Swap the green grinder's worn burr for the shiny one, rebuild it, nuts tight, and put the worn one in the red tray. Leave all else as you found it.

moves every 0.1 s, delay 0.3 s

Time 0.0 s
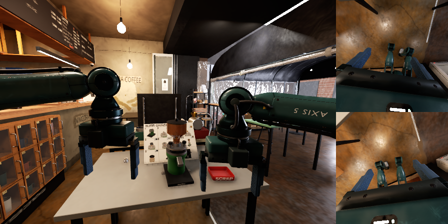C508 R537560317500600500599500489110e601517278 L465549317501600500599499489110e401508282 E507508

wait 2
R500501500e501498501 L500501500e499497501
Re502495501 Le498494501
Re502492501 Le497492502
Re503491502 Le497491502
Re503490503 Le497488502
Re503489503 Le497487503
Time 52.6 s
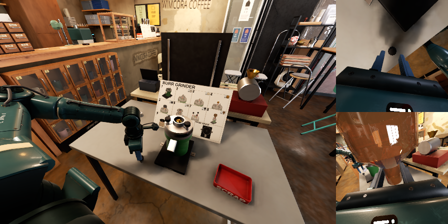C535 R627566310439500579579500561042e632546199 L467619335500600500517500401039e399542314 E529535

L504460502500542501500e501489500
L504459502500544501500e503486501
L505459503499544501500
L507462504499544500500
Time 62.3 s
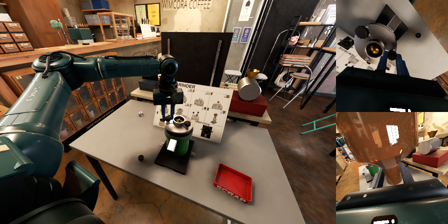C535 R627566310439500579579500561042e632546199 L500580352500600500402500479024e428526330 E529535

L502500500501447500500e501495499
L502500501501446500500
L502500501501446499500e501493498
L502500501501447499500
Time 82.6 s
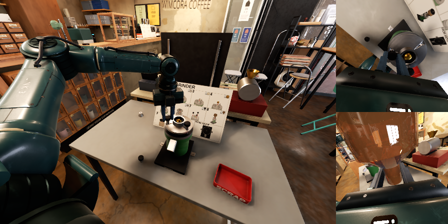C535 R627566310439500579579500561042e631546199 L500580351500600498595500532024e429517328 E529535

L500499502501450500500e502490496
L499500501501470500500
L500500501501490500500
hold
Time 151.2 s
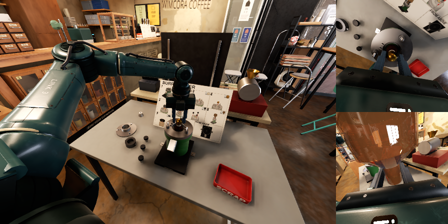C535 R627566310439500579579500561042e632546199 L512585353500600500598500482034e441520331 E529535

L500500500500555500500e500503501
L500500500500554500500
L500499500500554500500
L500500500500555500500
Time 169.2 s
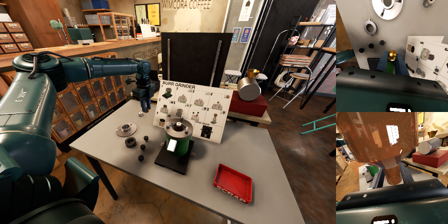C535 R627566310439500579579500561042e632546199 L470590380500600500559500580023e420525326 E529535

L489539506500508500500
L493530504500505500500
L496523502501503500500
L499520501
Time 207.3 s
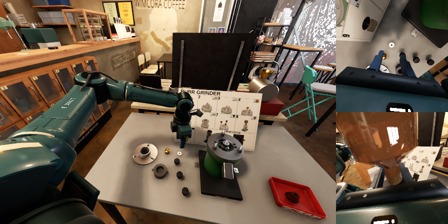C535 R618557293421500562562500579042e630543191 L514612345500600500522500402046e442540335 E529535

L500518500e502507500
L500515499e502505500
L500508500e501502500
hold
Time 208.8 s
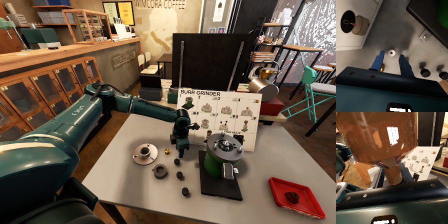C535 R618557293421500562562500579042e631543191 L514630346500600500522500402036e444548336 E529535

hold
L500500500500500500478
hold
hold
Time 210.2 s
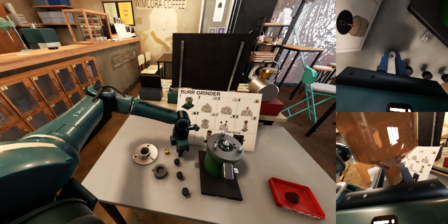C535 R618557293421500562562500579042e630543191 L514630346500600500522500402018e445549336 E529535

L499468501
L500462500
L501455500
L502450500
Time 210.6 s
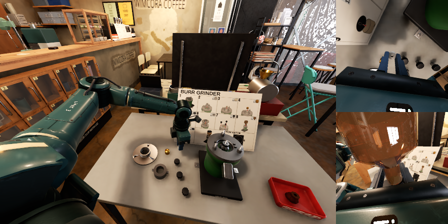C535 R618557293421500562562500579042e630543191 L514617346501600500522500402018e443543336 E529535

L503448499500500501500e501475497
L508449497e508474497
L516452494e515479498
L527461488e526483499
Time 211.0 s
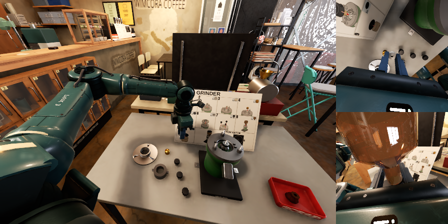C535 R618557293421500562562500579042e631543191 L515596345501600500522500402018e441535335 E529535

L536471484e535484498
L544483481e542489497
L548493479e546493495
L548499478e546497493
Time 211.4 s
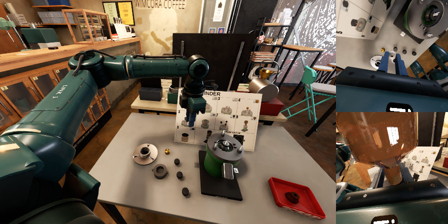C535 R618557293421500562562500579042e631543191 L524577341500600500521500402018e447525334 E529535

L546500479e544498490
L538503483
L529507487500500499500
L516514493
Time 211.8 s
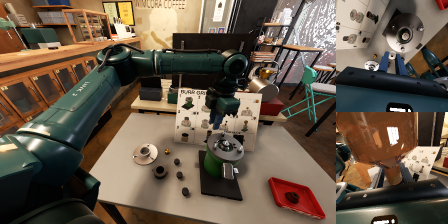C535 R618557293421500562562500579042e630543191 L545574332500600500522500402018e467522332 E529535

L506519497
L501519499
L500515500
L500508500
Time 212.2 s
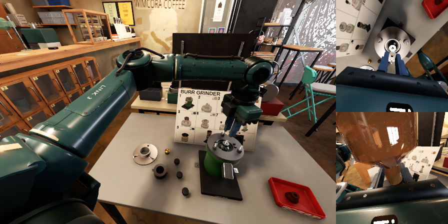C535 R618557293421500562562500579042e630543191 L555578328500600500522500402018e480523329 E529535

hold
hold
hold
hold
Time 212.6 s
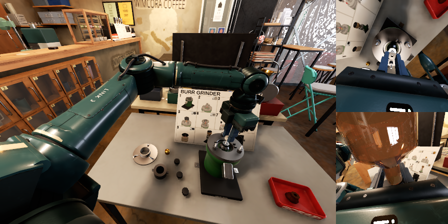C535 R618557293421500562562500579042e630543191 L556584328500600500522500402018e480527329 E529535

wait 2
L499502500
L499504500
L500505500
L500505499
L500506499
L500506500
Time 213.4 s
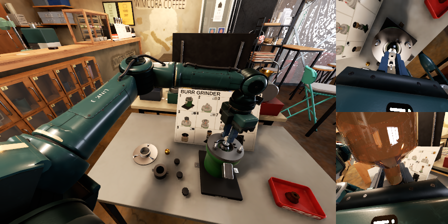C535 R618557293421500562562500579042e631543191 L555585328500600500522500402018e480527329 E529535

L500505500
L500505500
L499505500
L499506500e501500500
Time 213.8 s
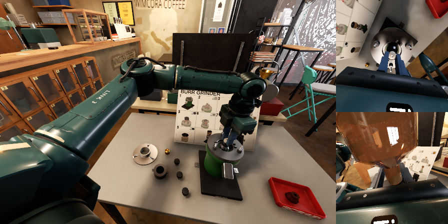C535 R618557293421500562562500579042e631543191 L555587328500600500522500402018e480529330 E529535

L500506500e502498499
L501505499e501502500
L500500500
hold
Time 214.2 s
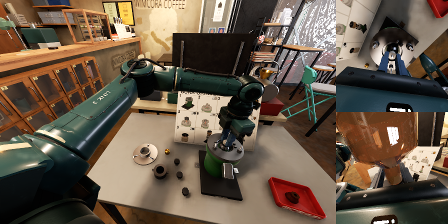C535 R618557293421500562562500579042e631543191 L555589328500600500522500402019e480529330 E529535

hold
hold
hold
hold
L500500500500500500513
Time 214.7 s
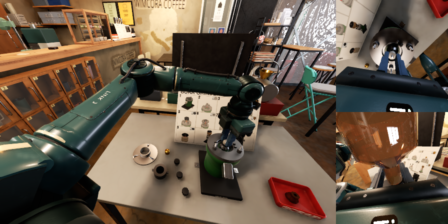C535 R618557293421500562562500579042e631543191 L555589328500600500522500402018e480529330 E529535

hold
hold
hold
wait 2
L500491500
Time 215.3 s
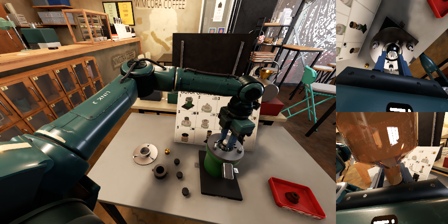C535 R618557293421500562562500579042e630543191 L555589328500600500522500402031e480529330 E529535

L500482500
L500475500
L499472501500499500521
L492475503500497500500e493485499
L482481507500494501500e483486502
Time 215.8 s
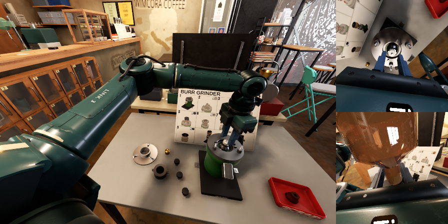C535 R618557293421500562562500579042e630543191 L555584328500600500521500402031e480528330 E529535

L469489512500490501500e469493507
L458497515500486500500e459498510
L452500518500484500500e452497508
L451502518500483500500
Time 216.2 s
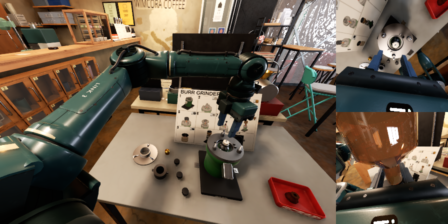C535 R618557293421500562562500579042e630543191 L550574330500600500528500404053e476522329 E529535

L451508518500482500500
L453515518500481501500
L457525515499480501500
L463533513500480500500e465512498
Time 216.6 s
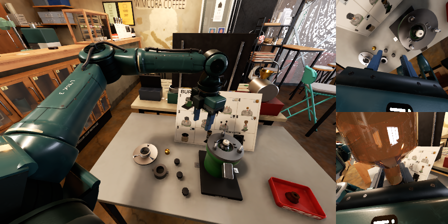C535 R618557293421500562562500579042e630543191 L529575337501600500551500414052e456521333 E529535

L469541511500481500500
L475545509500482500500
L479548507500483500500
L482548506500484500500
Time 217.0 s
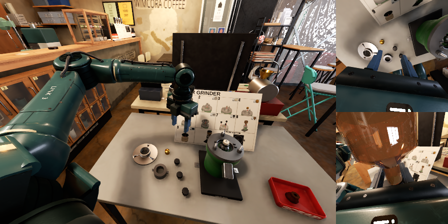C535 R618557293421500562562500579042e631543191 L511587344501600500574500433052e438526333 E529535

L486543504500487500500e494515500
L489536504500490500500
L493529503500493500500
L496524501
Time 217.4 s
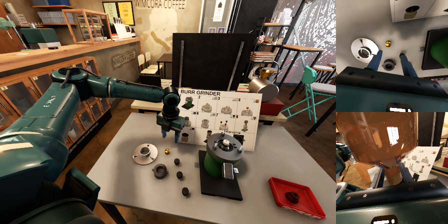C535 R618557293421500562562500579042e631543191 L502608347500600500589500454052e431535332 E529535

L499519500500499500500
L500515500
L500508500
hold
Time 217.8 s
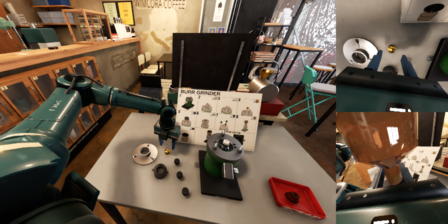C535 R618557293421500562562500579042e631543191 L499621348500600500593500462052e430540333 E529535

hold
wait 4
L499505500500500500485
L499510500
L500513499
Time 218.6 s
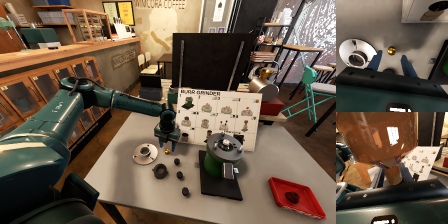C535 R618557293421500562562500579042e630543191 L499623348500600500593500462052e431542333 E529535

L500514499
L499512500
L500509501
hold
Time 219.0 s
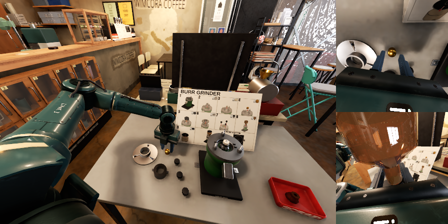C535 R618557293421500562562500579042e631543191 L499627348500600500593500462037e431544333 E529535

hold
L500500500500500500477
hold
hold
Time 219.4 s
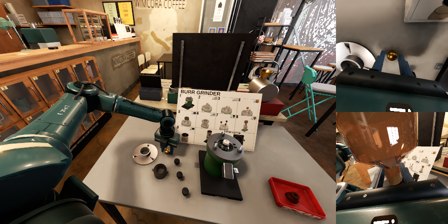C535 R618557293421500562562500579042e630543191 L499631348500600500593500462037e432546333 E529535

hold
hold
hold
L500491500e498492500
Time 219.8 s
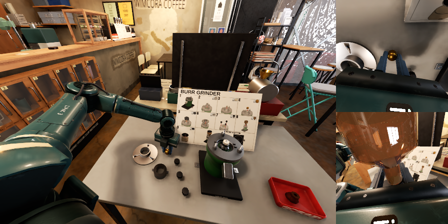C535 R618557293421500562562500579042e630543191 L499631348500600500593500462024e432546333 E529535

L500481500
L500474500
L500471500500499500500
L502468500500497500500
L505466498500493500500
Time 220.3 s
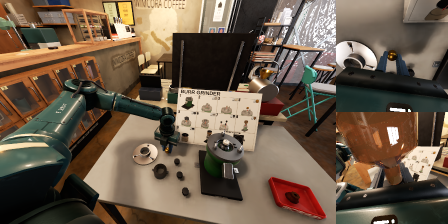C535 R618557293421500562562500579042e630543191 L499627348500600500593500462024e431543333 E529535

L510461497500486500500e505483500
L514455495500479501500e508477500
L517452494500476501500e511476500
L519452493500474500500
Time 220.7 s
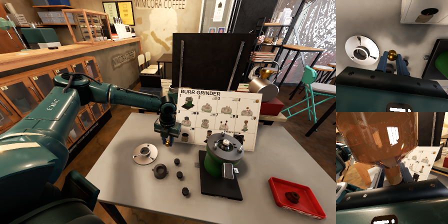C535 R618557293421500562562500579042e631543191 L500613347501600500595500467024e429538332 E529535

L524453492500473500500
L529457490500472500500
L536464488500470500500
L541472485500469500500e539479498
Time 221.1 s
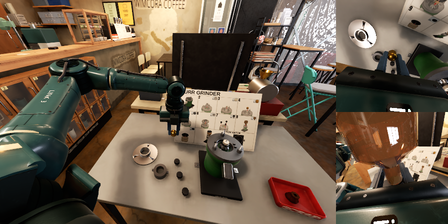C535 R618557293421500562562500579042e630543191 L507593345500600500600500502024e434529332 E529535

L546482483500470500500e544482496
L549490482500472499500e547487494
L550496482500473499500
L548499483500474499500
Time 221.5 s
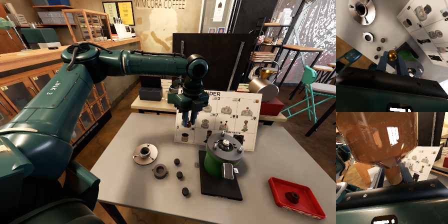C535 R618557293421500562562500579042e631543191 L523577339499600500589501546024e448519332 E529535

L543502484500478500500
L536505487501482500500
L523511491501488499500
L510517496500495499500e509504498
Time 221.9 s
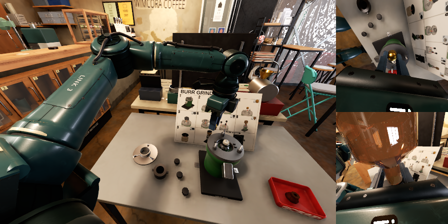C535 R618557293421500562562500579042e630543191 L544574332500600500563501578024e470516329 E529535

L502518499
L500515500
L500509500500500500500
hold
